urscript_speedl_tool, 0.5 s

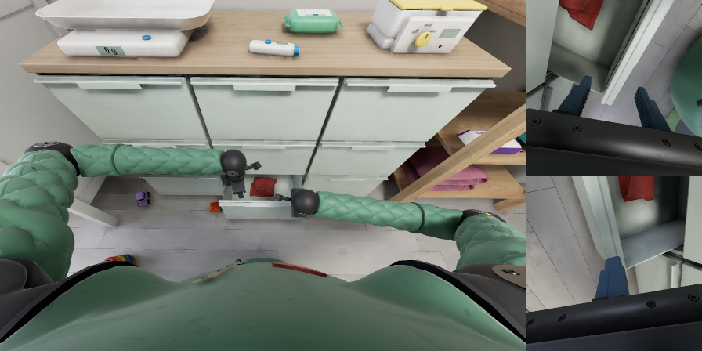R 142 728 324, 0 92 39, 1 -39 92, 0. L -98 670 367, -1 100 8, 21 8 -97, 63. Base. Head 0 56. Camera 1044, 0 84 54, 100 -1 0

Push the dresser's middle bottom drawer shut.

speedl(in_tool([0.063, -0.047, 0.004, -0.28, 0.00, 0.00]), a=5) # right
rq_move(255) # right
speedl(in_tool([-0.110, 0.018, -0.026, -0.05, -0.02, -0.22]), a=5) # left
rq_move(74) # left
set_base([0.000, 0.000, 0.000])
set_head([0.00, 0.00])
